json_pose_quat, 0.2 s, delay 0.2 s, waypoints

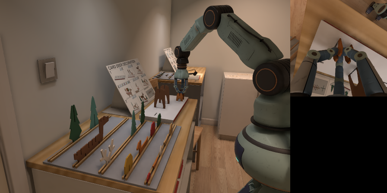R 366 -457 73, -3 0 -100, 6 100 0, 0, tips 0 -8 144, 5 5 145, -4 5 145. Base. Camera 205 824 422, 29 -91 -29, -95 -30 0
{"arm": {"position": [0.366, -0.457, 0.073], "rotation": [0.017, -0.029, -0.999, -0.001], "gripper": 0.000, "thumb": [0.000, -0.008, 0.144], "index": [0.005, 0.005, 0.145], "middle": [-0.004, 0.005, 0.145]}, "base": [0.000, 0.000, 0.000]}

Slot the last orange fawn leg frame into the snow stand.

{"arm": {"position": [0.369, -0.458, 0.072], "rotation": [0.042, -0.030, -0.999, -0.012], "gripper": 0.042, "thumb": [0.000, 0.021, 0.123], "index": [-0.029, -0.017, 0.109], "middle": [0.029, -0.017, 0.109]}, "base": [0.000, -0.001, 0.000]}
